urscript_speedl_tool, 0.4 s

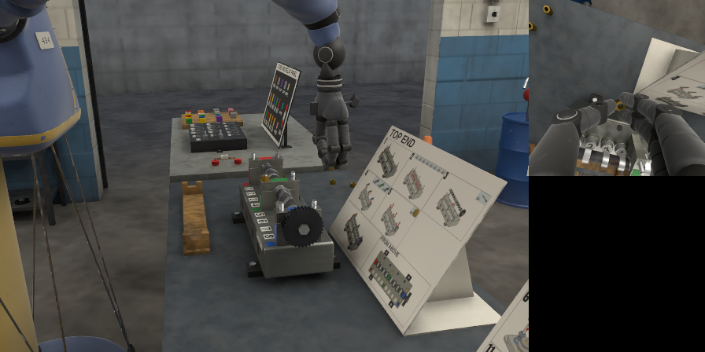R 157 345 1153, 2 100 0, 37 -1 -93, 3, tips 0 -12 175, 15 14 177, -15 13 177. Base. Camera 513, -1 31 95, 100 2 0

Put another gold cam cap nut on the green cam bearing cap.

speedl(in_tool([-0.184, 0.064, -0.071, -0.01, -0.01, -0.68]), a=5)
rq_move(255)
set_thumb([0.000, 0.000, 0.000])
set_index([0.000, 0.000, 0.000])
set_middle([0.000, 0.000, 0.000])
set_base([0.000, 0.000, 0.000])
